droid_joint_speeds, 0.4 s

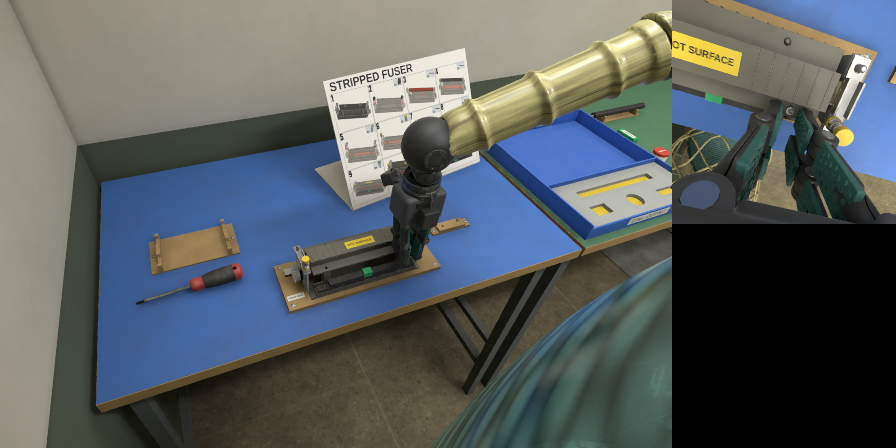R joints 125 71 31 131 -99 -64 -106, 506 -366 84, 0 0 -100, -30 -96 0, 15. Torso joints 703. Base. Camera 174 101 671, 55 -47 -69, -63 -78 3

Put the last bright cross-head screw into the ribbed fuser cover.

[0.17, 0.08, 0.04, -0.02, 0.17, -0.16, -0.14, 0.78, -0.004, 0.000, 0.000, 0.000]
